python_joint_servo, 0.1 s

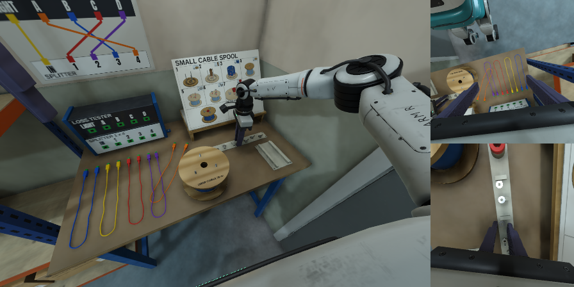R joints 98 28 -125 61 -67 67 -56, 589 -265 27, 0 0 -100, 99 -15 0, 26. L joints 153 41 -120 95 -45 102 -133, 380 231 405, 0 0 -100, 0 100 0, 128. Torso joints 367. Base. Camera 147 -22 517, 67 -19 -72, -28 -96 0
right.servo_j([1.703, 0.483, -2.186, 1.057, -1.166, 1.163, -0.973])
right.gripper.move(0.026)
left.servo_j([2.665, 0.719, -2.091, 1.664, -0.783, 1.789, -2.325])
left.gripper.move(0.128)
torso.move(0.367)
base.move(0.000, 0.000, 0.000)

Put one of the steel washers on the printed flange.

right.servo_j([1.680, 0.478, -2.186, 1.046, -1.173, 1.145, -0.975])
